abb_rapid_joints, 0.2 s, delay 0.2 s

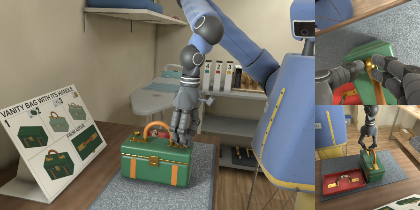R joints 130 -3 -99 111 -64 33 149, 485 253 163, 0 0 -100, 50 87 0, 12, tips 0 -18 176, 15 17 177, -15 17 177. Torso joints 489. Camera 497 1051 496, 10 -96 -27, -99 -12 5
MoveAbsJ [129.7,-2.9,-99.0,111.4,-63.6,32.5,148.9], vmax, fine, tool0;
g_MoveTo 11.9;
Set_thumb [0.0,-17.6,175.7];
Set_index [15.2,16.5,176.8];
Set_middle [-15.2,17.2,177.2];
Set_torso [489.0];

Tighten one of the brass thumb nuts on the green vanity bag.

MoveAbsJ [133.5,-3.2,-102.8,111.7,-57.6,34.4,109.6], vmax, fine, tool0;
g_MoveTo 16.5;
Set_thumb [0.0,-20.1,176.3];
Set_index [15.2,19.3,177.8];
Set_middle [-15.2,19.0,177.2];
Set_torso [487.1];
